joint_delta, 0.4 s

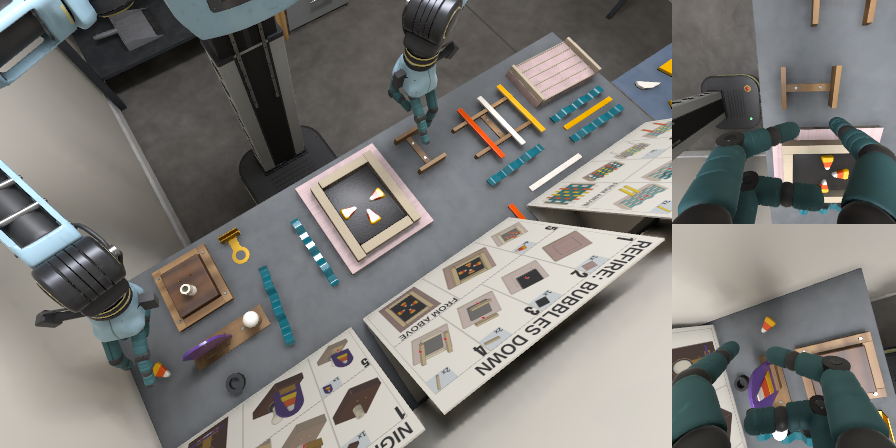R joints 107 68 -117 87 -103 77 37, 518 -496 149, 13 -31 -94, -94 26 -21, 28, tips 18 -53 132, 19 -8 117, -19 -21 85, -19 -92 115. L joints 99 51 -105 120 -90 80 66, 405 165 142, 1 0 -100, 100 -3 1, 31, tips 18 53 131, 19 6 119, -19 21 85, -19 92 115. Torso joints 782. Base. Camera 712 -209 739, -27 16 -95, 55 84 -1

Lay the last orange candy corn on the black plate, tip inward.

R398463512414482364835500t500500500i500500500m500500501r500500501 L500500500500500500500499t500499500i500500500m500500500r500499500 B500500500
